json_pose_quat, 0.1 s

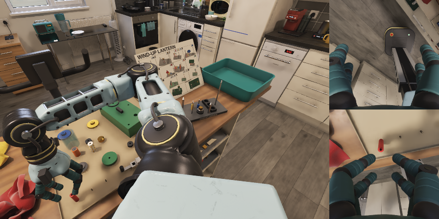R 363 -231 103, -11 17 -98, -86 -51 1, 26, tips 18 -21 131, 19 21 131, -19 21 131, -19 -21 131. L 329 228 281, 0 0 -100, 0 -100 0, 112, tips 19 66 131, 19 -66 131, -19 -66 131, -19 66 131. Base. Head -83 41. Camera 64 -83 564, 9 -75 -66, -99 -12 0
{"right": {"position": [0.363, -0.231, 0.103], "rotation": [0.046, -0.864, 0.493, 0.090], "gripper": 0.026, "thumb": [0.018, -0.021, 0.131], "index": [0.019, 0.021, 0.131], "middle": [-0.019, 0.021, 0.131], "ring": [-0.019, -0.021, 0.131]}, "left": {"position": [0.329, 0.228, 0.281], "rotation": [0.000, -1.000, 0.000, 0.000], "gripper": 0.112, "thumb": [0.019, 0.066, 0.131], "index": [0.019, -0.066, 0.131], "middle": [-0.019, -0.066, 0.131], "ring": [-0.019, 0.066, 0.131]}, "base": [0.000, 0.000, 0.000], "head": [-1.449, 0.718]}

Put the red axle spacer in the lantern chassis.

{"right": {"position": [0.363, -0.218, 0.077], "rotation": [0.048, -0.881, 0.463, 0.091]}}
